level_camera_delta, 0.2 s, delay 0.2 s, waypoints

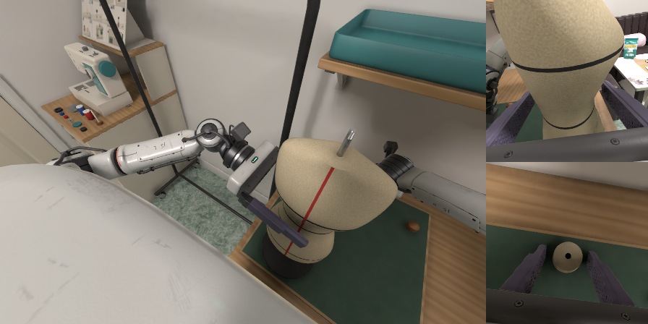R 411 560 373, 29 86 41, 82 0 -57, 69. L 136 343 167, 78 26 -57, -59 0 -81, 114. Base. Camera 588, 0 75 66, 100 0 0

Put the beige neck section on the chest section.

R500500500500500500466 L500500500 B500500500
